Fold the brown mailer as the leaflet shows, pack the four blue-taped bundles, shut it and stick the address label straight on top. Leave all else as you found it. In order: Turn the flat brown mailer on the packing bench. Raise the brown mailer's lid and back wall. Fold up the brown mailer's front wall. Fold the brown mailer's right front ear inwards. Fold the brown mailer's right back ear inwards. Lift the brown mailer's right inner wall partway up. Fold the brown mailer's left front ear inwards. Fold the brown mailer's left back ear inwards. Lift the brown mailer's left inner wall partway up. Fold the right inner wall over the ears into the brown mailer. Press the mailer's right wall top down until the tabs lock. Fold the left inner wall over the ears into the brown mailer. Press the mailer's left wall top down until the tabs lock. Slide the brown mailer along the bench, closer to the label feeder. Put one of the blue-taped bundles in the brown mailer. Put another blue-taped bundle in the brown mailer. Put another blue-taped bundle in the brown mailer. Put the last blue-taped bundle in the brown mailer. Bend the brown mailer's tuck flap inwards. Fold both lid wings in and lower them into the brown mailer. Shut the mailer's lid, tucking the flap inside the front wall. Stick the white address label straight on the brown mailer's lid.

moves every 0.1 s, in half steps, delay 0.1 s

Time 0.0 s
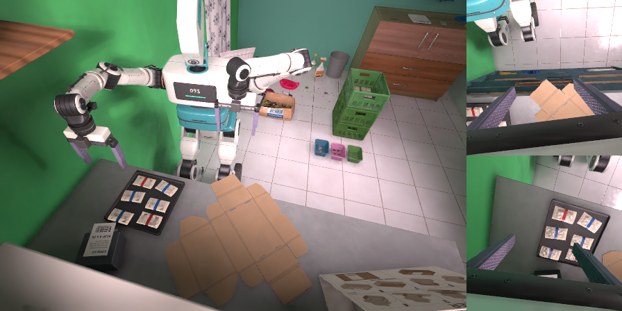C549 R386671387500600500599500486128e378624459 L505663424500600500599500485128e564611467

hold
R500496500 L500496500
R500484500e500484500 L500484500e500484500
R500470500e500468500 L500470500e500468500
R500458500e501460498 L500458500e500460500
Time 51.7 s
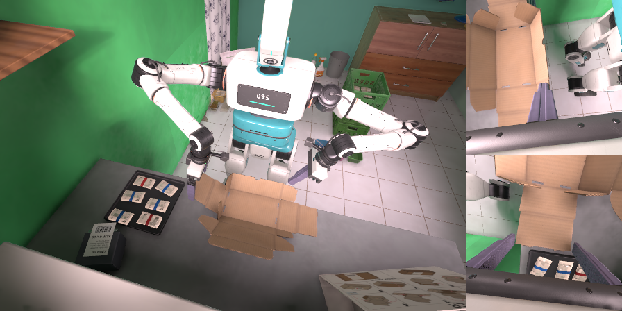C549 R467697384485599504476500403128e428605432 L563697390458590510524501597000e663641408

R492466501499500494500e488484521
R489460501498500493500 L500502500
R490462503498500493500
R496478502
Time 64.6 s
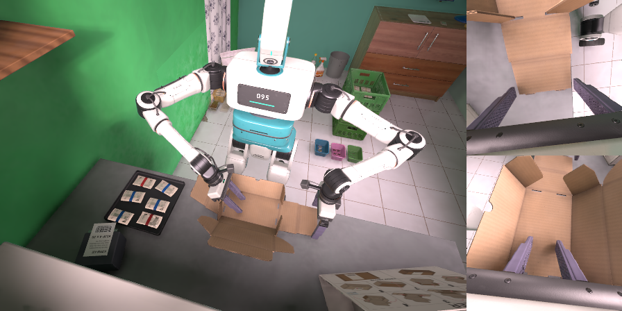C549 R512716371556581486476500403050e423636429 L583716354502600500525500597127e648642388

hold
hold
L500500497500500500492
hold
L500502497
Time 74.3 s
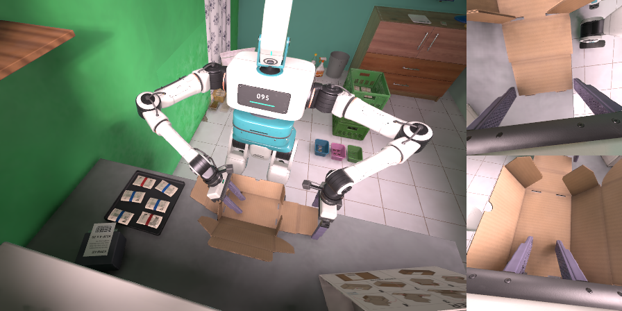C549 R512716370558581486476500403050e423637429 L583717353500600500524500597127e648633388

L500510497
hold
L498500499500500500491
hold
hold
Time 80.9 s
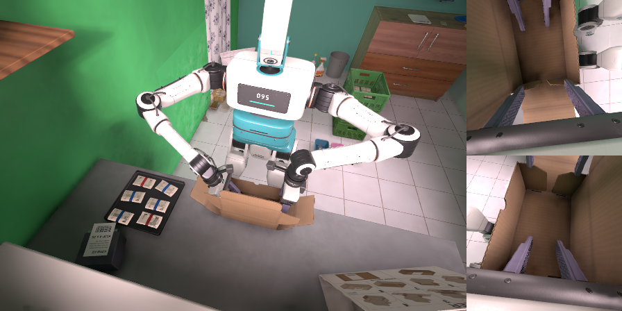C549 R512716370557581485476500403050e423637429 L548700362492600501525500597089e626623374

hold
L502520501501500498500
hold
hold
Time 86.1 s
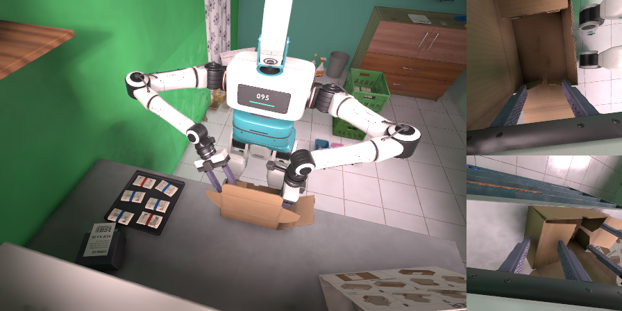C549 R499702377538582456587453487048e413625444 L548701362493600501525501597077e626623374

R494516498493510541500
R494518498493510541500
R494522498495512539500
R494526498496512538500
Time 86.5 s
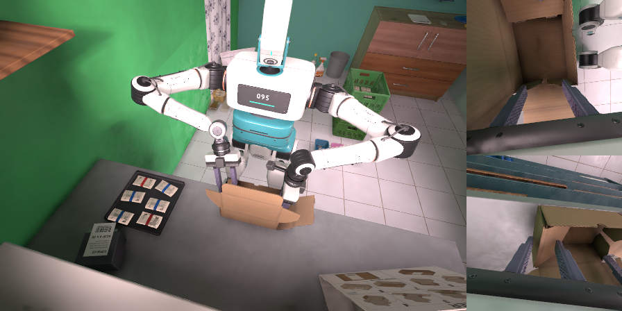C549 R498705376508586449596480481048e425622428 L548701362493600501525501597077e626623374

R494530498495508532500
R496532499496506525500
R496534499496506518500e547512463
R496534499497504513460
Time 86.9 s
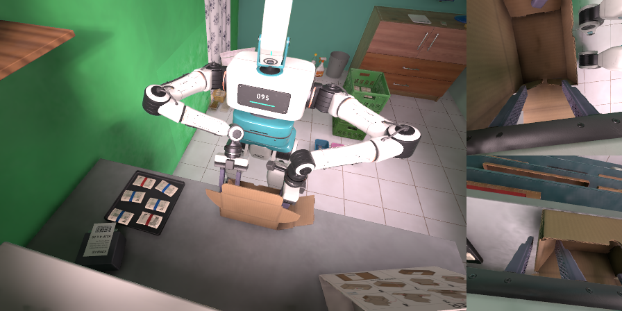C549 R498711376489583445597497476048e437623417 L548701362493600501525501597077e626623374

R494522501499502507460
R492510504500500503460
R493504502
R493502502
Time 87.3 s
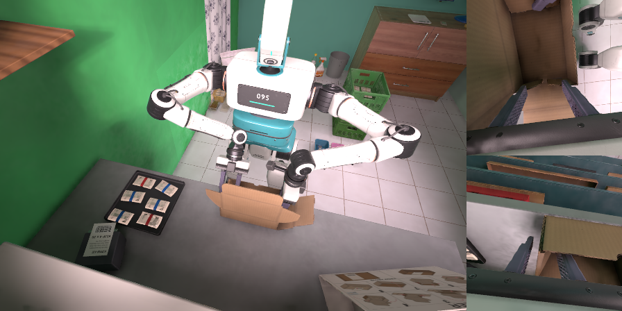C549 R498714376487582444597499476029e439625416 L547701362492600501525501597077e626623374

R488502503507502501470
R489504501512502501500
R493506499515500504500
R497504500515500504500
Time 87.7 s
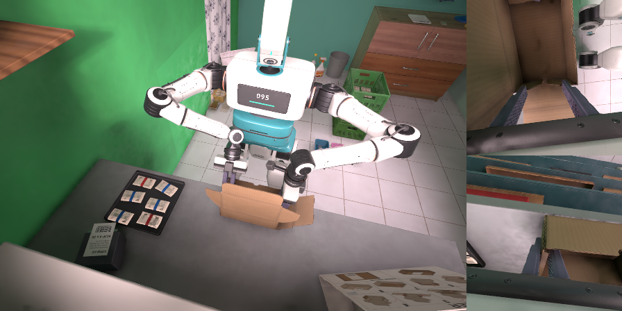C549 R495713377488585448597499475008e436624418 L547700362493600501525501597077e626623374

R503500500516500500500
R503502500518500496500
R503504502519500495500
R505506504517502495500
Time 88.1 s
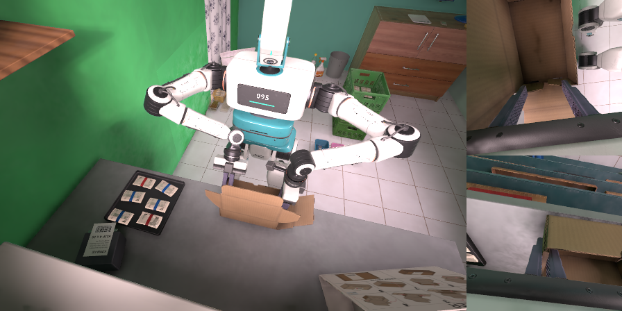C549 R495712376487585450597501476008e437622418 L547700362492600502525500597077e626623374

hold
hold
L506490502495518503500
L501462498491536508460
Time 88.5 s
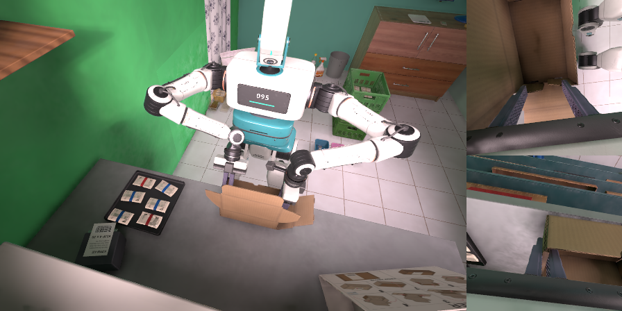C549 R496713377488587452597500476008e437622418 L548699362492600502530500595077e627623374

L474462495486548514460
L444478497485558516460
L433492498485562516460
L431492497486562517460e476504489
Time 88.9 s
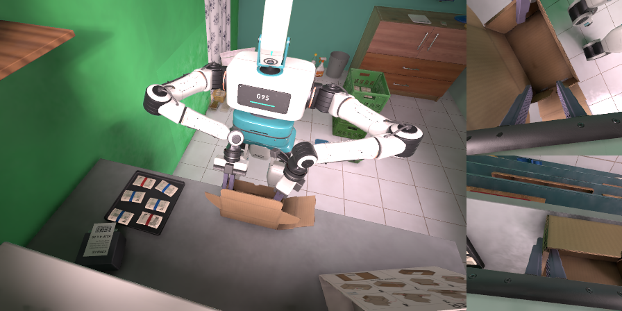C549 R496712376488588454597500475008e436622419 L538693361480598497565515574037e626623374

L433492498486562517463
L433494498486562517500
L428498501486560517500
L422500505488560516500
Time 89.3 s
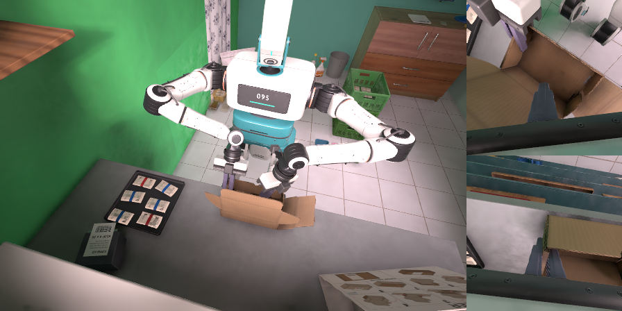C549 R496712376488588454597500475008e436622419 L523692362467595500589530535000e620626371

L410508513488558516500
L400516520488556516500e432520482
L395520524488554516500
L400520523489550514500
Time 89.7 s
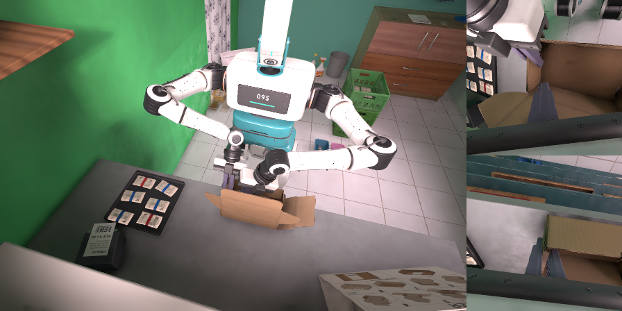C549 R496712376488588454597500475008e436622419 L501695366459591508590542491000e604630367

L439512513493530509500
L480504502496510505500
hold
hold
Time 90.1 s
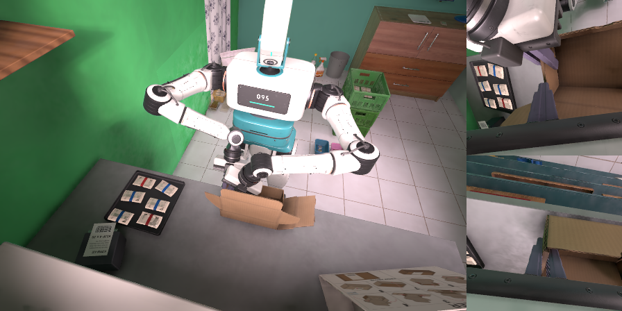C549 R496712376488588454597500475008e436622419 L493696367456589511586545477000e598633366

hold
hold
L502500501
hold
hold
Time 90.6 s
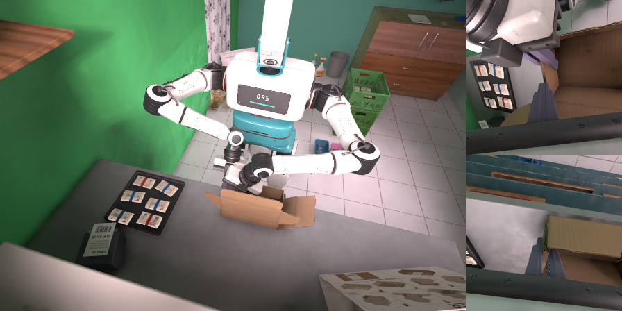C549 R496712376488588454597500475008e436622419 L494696368456589511586545478000e598633366

hold
L501510498
L504520498
L504522498
L503520500
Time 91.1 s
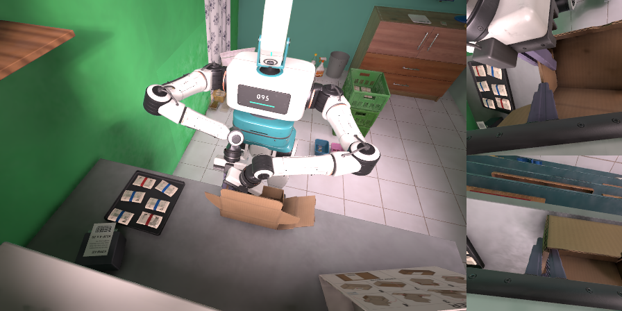C549 R496712376488588454597500475008e436622419 L494698367455589511586546478000e599635366

L503526500
R499508504508500499510 L504532498
R498508503508500499507 L504538498
L505542497
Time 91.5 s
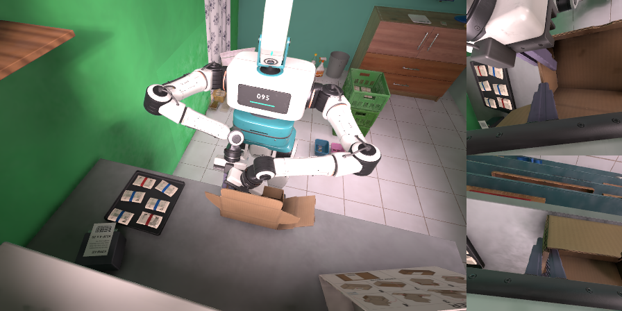C549 R496713376488587453597500476008e436622419 L494699368454588511585548478000e600636366

L505546497
L505544497
hold
hold
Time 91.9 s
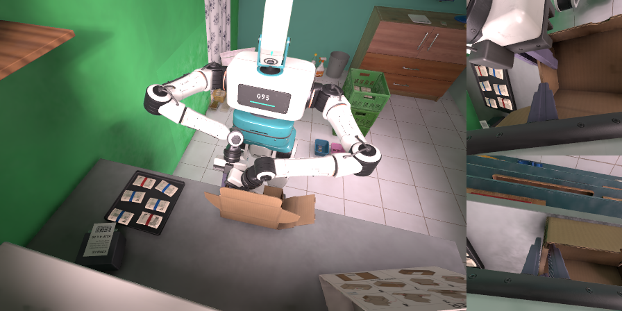C549 R496713377488589456597501475015e436622419 L494699368453587511584549477000e601636366

L505544497
hold
R500502497
hold
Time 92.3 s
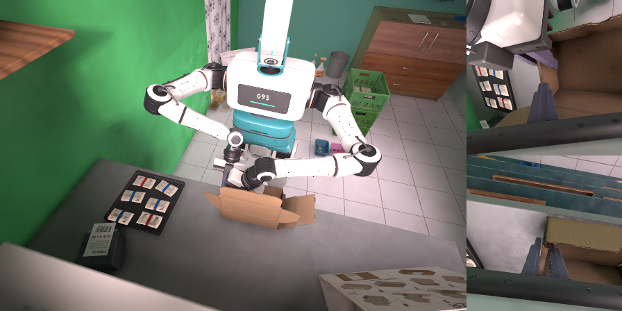C549 R496713377488589456597500475015e436622419 L494700368453587511584549477000e601636366

hold
L507546495
L505550497
hold
